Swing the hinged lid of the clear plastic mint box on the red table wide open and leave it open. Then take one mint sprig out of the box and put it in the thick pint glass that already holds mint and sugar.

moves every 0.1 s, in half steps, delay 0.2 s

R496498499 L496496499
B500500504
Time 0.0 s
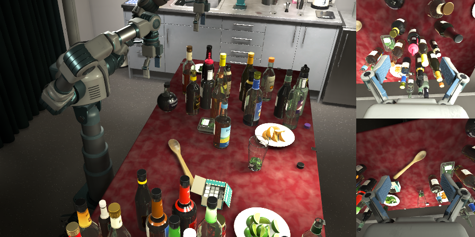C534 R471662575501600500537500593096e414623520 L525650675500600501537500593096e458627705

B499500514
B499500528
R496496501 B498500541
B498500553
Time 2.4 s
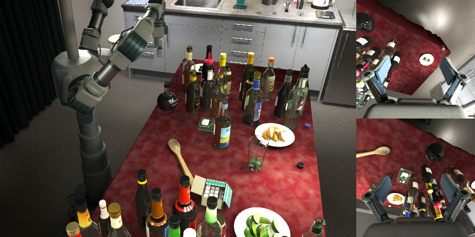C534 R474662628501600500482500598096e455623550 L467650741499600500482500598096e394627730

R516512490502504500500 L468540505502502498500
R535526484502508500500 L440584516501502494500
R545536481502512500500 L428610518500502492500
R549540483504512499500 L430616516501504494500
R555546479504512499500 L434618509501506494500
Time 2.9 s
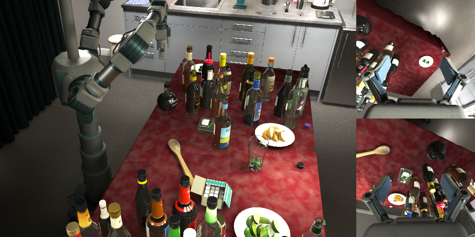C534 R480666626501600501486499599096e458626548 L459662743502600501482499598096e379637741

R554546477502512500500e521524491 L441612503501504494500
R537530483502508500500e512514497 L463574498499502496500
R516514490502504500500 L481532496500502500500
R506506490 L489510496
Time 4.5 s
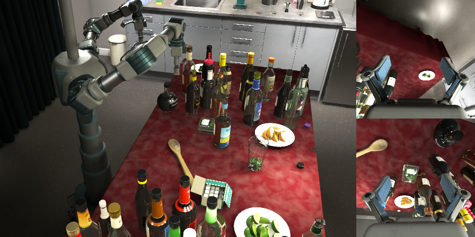C534 R497682620501600505499495600096e464634544 L441697746510600502488500599096e367683756

R505506495 L489512498e492512500
R514518491502504500500 L481524496502502500500e481526498
R536542486504510499500 L468550493501504496500e472566492
R549560483504512499500 L463558484501506496500e469578489
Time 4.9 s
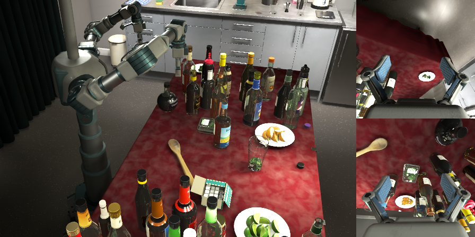C534 R499684620501600504500496600096e465634543 L440700746511599501488500599096e365689756

R549566483502512500500 L474540475501506496500e475554489
R544568484502512500500 L494516454499506496500
R540574485504512499500 L516500425500508498500
R534578488504510499500 L536492397500510498500
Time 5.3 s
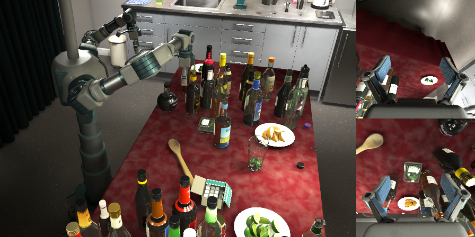C534 R509697617501600506509494599096e469642542 L434711742515599502492500600096e360701754

R531578491502508500500 L550490380500510498500
R529574493502508500500e519536512 L557490372498508498500
R525570494502508498500e515532513 L559490372498508498500e577346488
R521566493502506498500e515532511 L561488373498508498500e594352470
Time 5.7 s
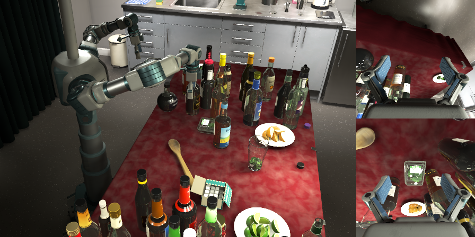C534 R517714616501600508516492598096e474651543 L443711720516599501499499600096e370678756

R519564494502506500500 L563488373497508497500e606368453
R519562496502506500500 L563490373497508497500e613386437
R518560496502506500500 L565490372497508497500e616406424
R514554497502504498500 L561490381497506497500e607430422
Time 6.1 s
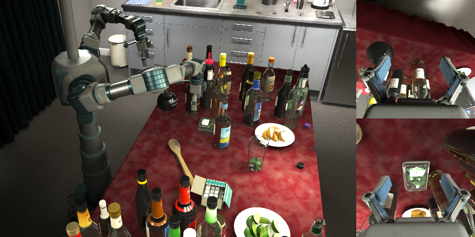C534 R522729615502600509521491597096e477658545 L456709693516599501504499600096e392647746

R512544497502504498500 L553490400497506497500
R506528499 L537492430
R500512500 L517494465
hold
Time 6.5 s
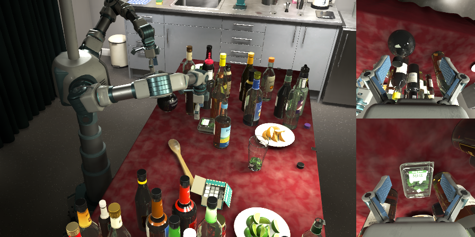C534 R526741614502599510525490596096e479664546 L468708670517599500509499600096e411635731

hold
hold
R498496498
hold
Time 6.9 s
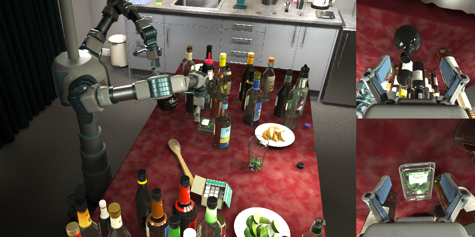C534 R526742615503599510525490596096e479664546 L469708668518598499509500600096e411635730

R497494497 L498494498
R495494497
R495494497
hold
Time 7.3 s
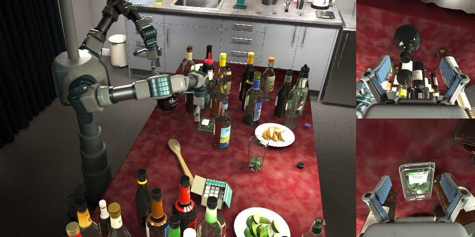C534 R526742614503599510525490596096e479663546 L469708668518598498509500600096e411635730

hold
hold
L498496498
L499494504
L499492513502496500500
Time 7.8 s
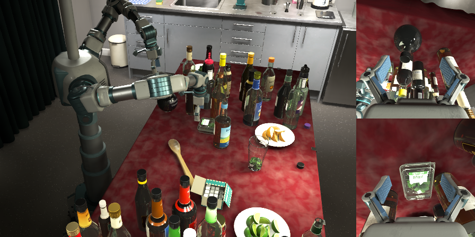C534 R525741614503599510525490596096e479663546 L469708668518598499509500600096e411635730

L499490521502492498500
L498486529503492497500e481496506
L497484540503490497500e473492506
L496480546503486495500e465492510
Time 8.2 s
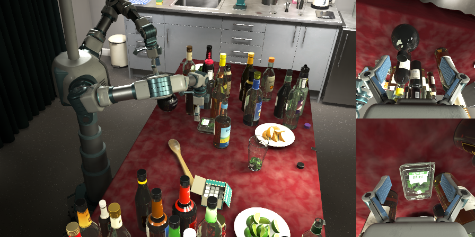C534 R525741614503599510525490596096e479663546 L470706672519598500506499600096e408635732

L496478552503484493500e460494513
L491476559503482493500e454496515
L488476566503480495500e450498516
L485476569501478494500e446502516
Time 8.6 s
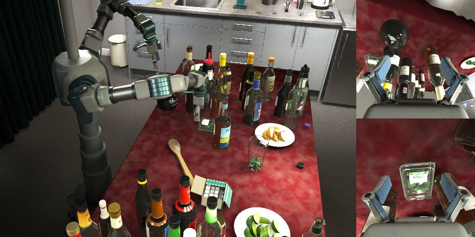C534 R525741614503599510525490596096e479663546 L469703683522597504495497600096e398634735

L480476572501478494500e440506518
L475476571499478494500e439512518
L471480570497476495500e437516519
L469484569494476493500e437524521
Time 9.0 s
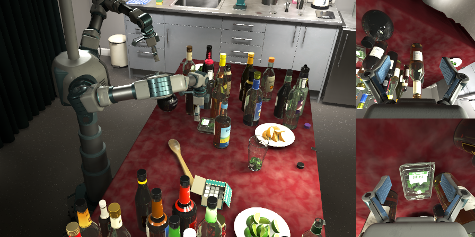C534 R525741614503599510525490596096e479664546 L466698699526596507479498598096e384636740

L466490565492478494500e437530521
L464496559490478494500e441538520
L464502549488480494500e447544518
L466508541487484497500e453550519
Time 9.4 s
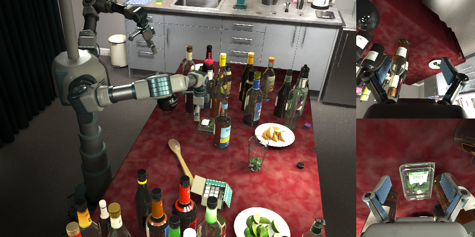C534 R525741614503599510525490596096e479663546 L460696714530595505463506593096e369644745

L470514531485486497500e461556519
L476520520483490498500e470562521
L481524508481494498500e480566521
L489526496481496498500e494570520
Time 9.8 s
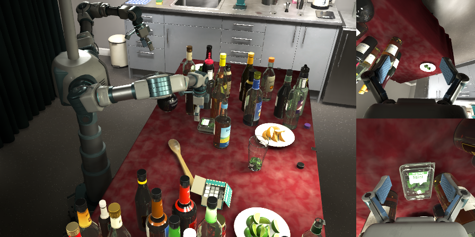C534 R525741614503599510525490596096e479664546 L453699722533594497453519586096e359657750

L495526487483500498500e504570518
L500526475484506500500e517574519
L506524464485510499500e529572518
L514522456487512499500e541566517
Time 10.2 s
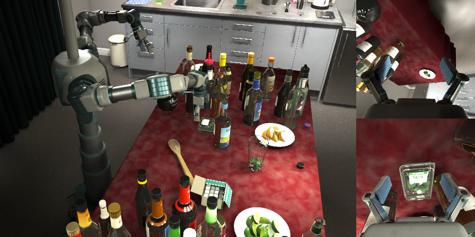C534 R525741614503599510525490596096e479664546 L452705722535592484453532582096e359672754

L517516449490516500500e552558513
L520512444492518500500e559550509
Re499502506 L521508440494520501500e563538506
L519504438498522500500e567524505
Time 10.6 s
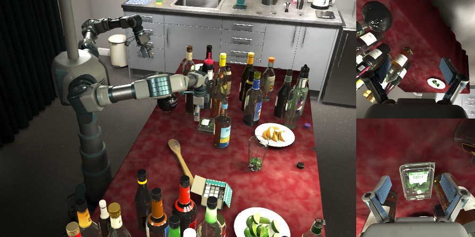C534 R525741614503599510525490596096e479664545 L455710712533590472461540583096e368684756

L518498436502524500500e570512502
L517496439506522501500e571502498
L514494444509522502500e569492497
L511492448511522502500e564482494
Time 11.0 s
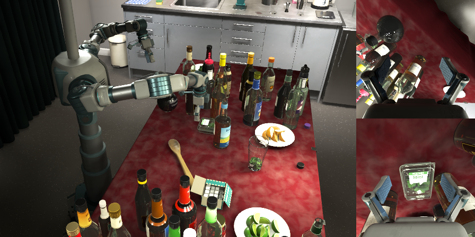C534 R525741614503599510525490596096e479663546 L460711700527590467475540588096e382687756

Re502504508 L508492455513520501500e557476491
L505490460515518501500e553472488
L502490465516516500500e548470487
L504490470518514500500e544462486
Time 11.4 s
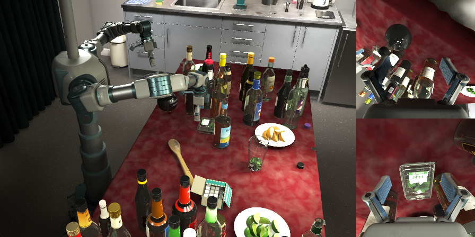C534 R525742614503599510525490596096e479663546 L463711690521593471489532594096e395682754

L503492477518512500500e538460485
L502490481516510500500e531460485
L499490486516510500500e527466486
L498490490516508500500e525466484
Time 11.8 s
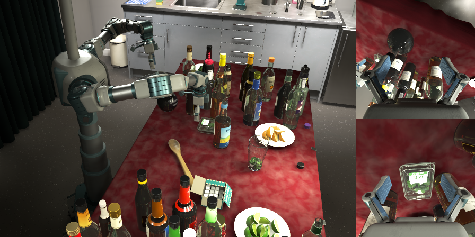C534 R525741614503599510525490596096e479663546 L464709684518597482499519598096e403673751

L499490494516506498500e519466485
L499492494514504499500e515468486
L499492496510504500500e512476489
L500492498508502500500e508482492
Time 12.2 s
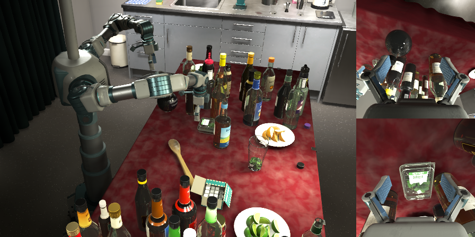C534 R525741614503599510525490596096e479663546 L464708683517598493504507600096e407666748

L498494498508502500500e508484492
hold
hold
hold
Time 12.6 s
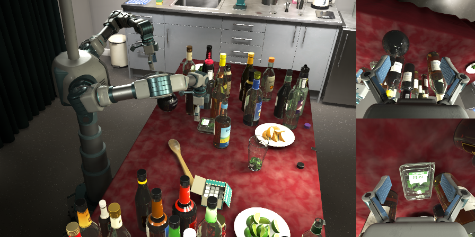C534 R525741614503599510525490596096e479663546 L464707683517598498506501600096e408662747

hold
hold
L497496497
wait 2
L494496456502488500500
L493496413502478500500
L496496392500474500500e580452437
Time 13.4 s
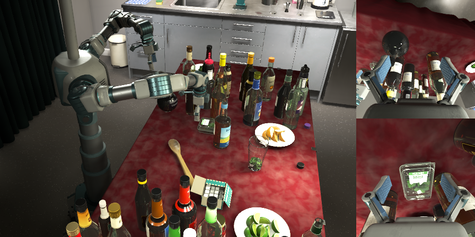C534 R525741615503599510525490596096e479663546 L463707680517598499503500600096e411661745

L497496390500474500500
L499496389500476500500
L506496390500480500500
L515502394499484496500
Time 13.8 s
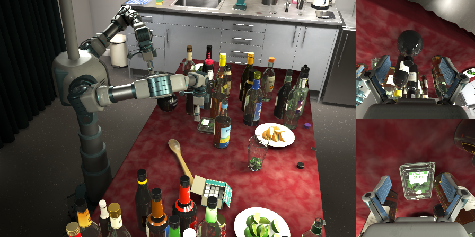C534 R525741614503599510525490596096e479663546 L463706657517598504484499599096e428651729

L524508398498490492500e561478406
L533520404501494485500e553482408
L541532411501496477500
L546544416499496469500
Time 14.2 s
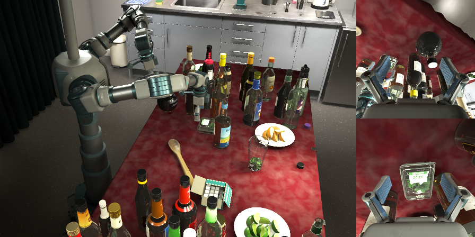C534 R525741614503599510525490596096e479663546 L469709635522597507475499597096e441645708

L551550425500498465500
L551554445498502466500
L550554466495506468500
L550554486494514473500
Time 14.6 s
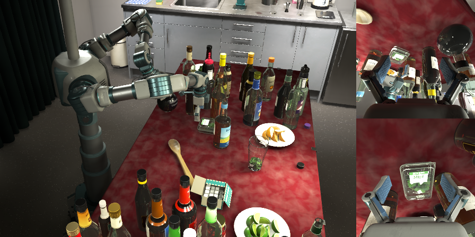C534 R525741614503599510525490596096e479663546 L479720619543590508473504596096e450647690

L549554501494524475500e514536515
L543552511495530477500e509538529
L538548514495532479500e507542537
L535546517497534480500
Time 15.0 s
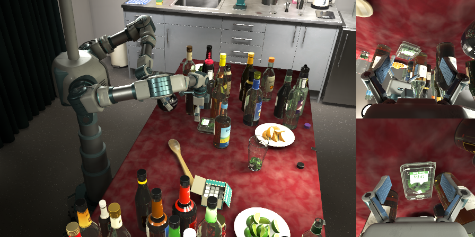C534 R525741614503599510525490596096e479663546 L490732617559581497489511599096e453654691

L533542517498534482500
L527536518499532486500
L521530518499526488500
L509516512498516492500
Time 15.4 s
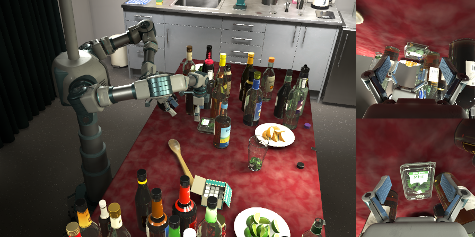C534 R525741614503599510525490596096e479663546 L498742620566573481514513598096e454663699

hold
hold
L498498500
hold
